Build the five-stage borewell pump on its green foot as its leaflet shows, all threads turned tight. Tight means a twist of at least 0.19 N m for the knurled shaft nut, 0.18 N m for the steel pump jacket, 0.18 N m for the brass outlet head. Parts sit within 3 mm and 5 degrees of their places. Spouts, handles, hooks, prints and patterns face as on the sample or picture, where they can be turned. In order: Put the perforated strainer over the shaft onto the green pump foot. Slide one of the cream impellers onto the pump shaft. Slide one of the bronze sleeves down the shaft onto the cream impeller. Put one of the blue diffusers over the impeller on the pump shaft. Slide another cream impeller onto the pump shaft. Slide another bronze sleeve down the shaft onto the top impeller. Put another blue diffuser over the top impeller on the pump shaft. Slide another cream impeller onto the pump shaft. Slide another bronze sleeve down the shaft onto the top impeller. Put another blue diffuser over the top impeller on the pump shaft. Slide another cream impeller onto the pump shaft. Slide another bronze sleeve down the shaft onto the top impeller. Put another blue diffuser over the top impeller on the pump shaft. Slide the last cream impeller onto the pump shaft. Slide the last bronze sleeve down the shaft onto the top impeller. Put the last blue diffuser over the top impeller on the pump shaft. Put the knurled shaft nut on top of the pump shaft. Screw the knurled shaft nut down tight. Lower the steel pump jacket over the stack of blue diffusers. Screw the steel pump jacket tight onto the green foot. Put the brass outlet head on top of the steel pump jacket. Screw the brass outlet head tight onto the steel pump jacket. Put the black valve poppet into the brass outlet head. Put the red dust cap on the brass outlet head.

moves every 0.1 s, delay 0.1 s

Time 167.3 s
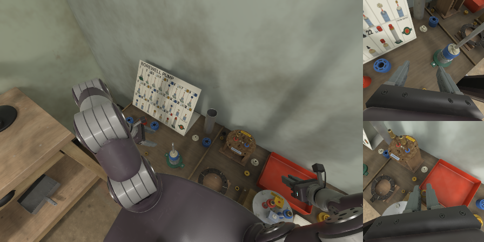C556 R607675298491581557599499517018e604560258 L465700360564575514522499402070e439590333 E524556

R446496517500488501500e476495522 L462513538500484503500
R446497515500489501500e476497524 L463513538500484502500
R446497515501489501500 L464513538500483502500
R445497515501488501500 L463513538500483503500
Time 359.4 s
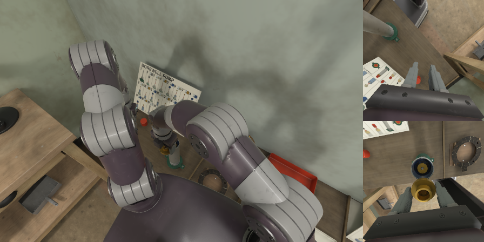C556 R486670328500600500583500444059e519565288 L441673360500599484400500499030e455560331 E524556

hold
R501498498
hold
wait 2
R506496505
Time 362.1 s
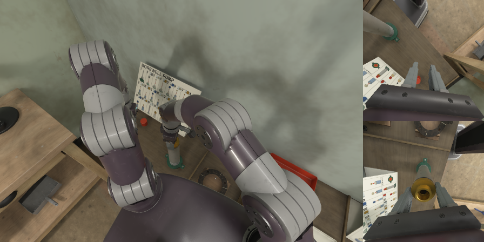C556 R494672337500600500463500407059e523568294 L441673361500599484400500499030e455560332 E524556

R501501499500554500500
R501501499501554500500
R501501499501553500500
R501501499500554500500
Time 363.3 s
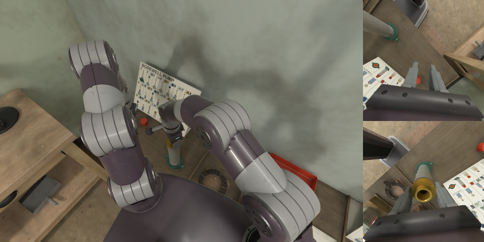C556 R494672337500600499463501593058e523569294 L442673361500599484400500499030e455560332 E524556

R501501499501553500500
R501501499501552500500
R501501499501544500500
R501502499501535500512
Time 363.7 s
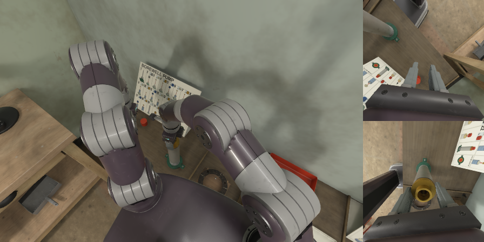C556 R493672337500600499540501592058e523569294 L441673361500599484400500499030e455560332 E524556

R501502499501520500500
hold
hold
R501498498500498500500
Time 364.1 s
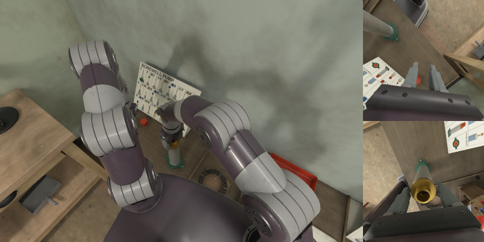C556 R494673337500600500568500574070e523569293 L441673360500599484400500499030e454560331 E524556

R501499498500487500500
R501499499500475500500
R500499499500462500500
R500499499500453500500
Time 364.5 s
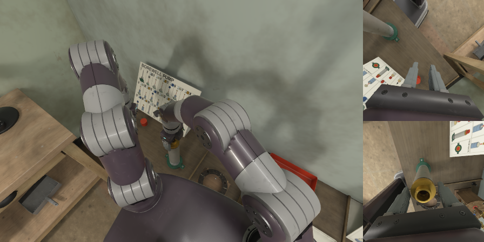C556 R494673337500600500553500585071e523569294 L441673360500599484400500499030e454560331 E524556

R500499498501450500500
R501499498501449500500
R501499499500449500500
R501499499500450499500
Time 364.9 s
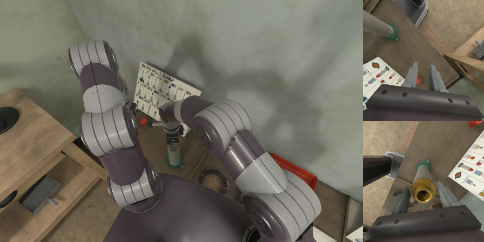C556 R493673336500600501482499598071e523569293 L441673360500599484400500499030e455560331 E524556

R501499499500449499500
R500499498500449500500
R500499498500449500500
R501499499500449500500
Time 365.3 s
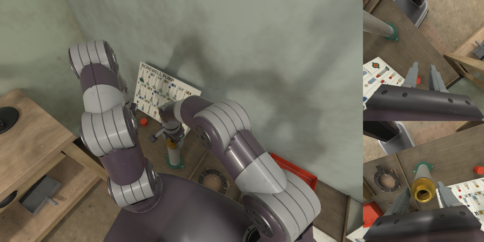C556 R493673337500600500419500558071e523569293 L441673360500599484400500499030e455560331 E524556

R501499499500449499500
R501499499500450499500
R500499498500449500500
R501499498500448500500
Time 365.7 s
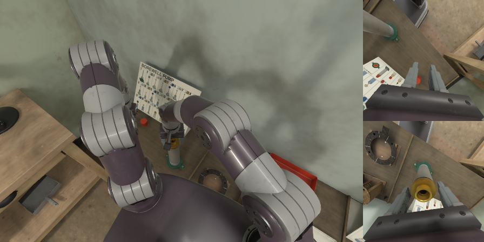C556 R494673337500600500401500486071e523569293 L441673360500599484400500499030e454560331 E524556

R501499499500450500500
R501499499500450500500
R500499499500449499500
R500499498500449499500
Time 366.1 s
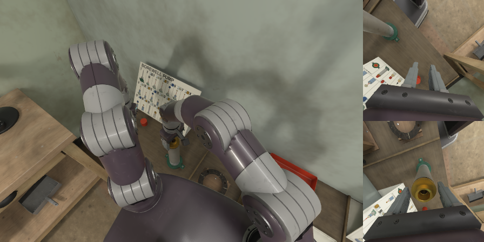C556 R494673337500600500438500421071e523569293 L441673360500599484400500499030e454560331 E524556

R500499498500449500500
R501499499500449500500
R501499499501450500500
R501499499501449500500
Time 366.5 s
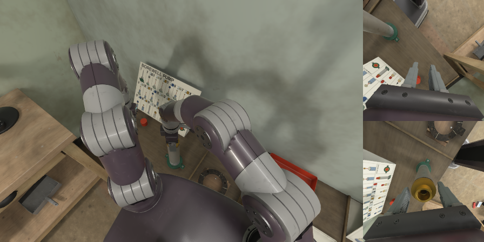C556 R494673337500600500511500401071e523569294 L441673360500599484400500499030e455560331 E524556

R500499498500448500500
R500500498500449500500
R501499499500449500500
R501499499500449500500
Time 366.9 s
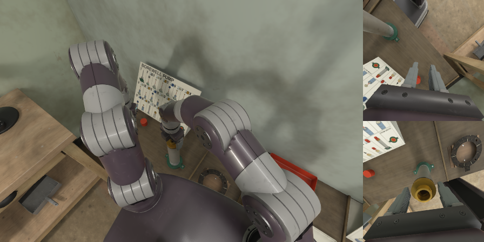C556 R493673336500600500577500436071e523569293 L441673360500599484400500499030e454560331 E524556

R500499499500450500500
R500499499501451500500
R501499499501457500500
R501499498500467500500
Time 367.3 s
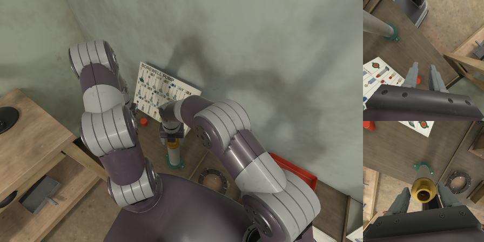C556 R493673337500600500600500506071e523569293 L441673360500599484400500499030e454560331 E524556

R501499498500481500500
hold
hold
R500499499500501500484
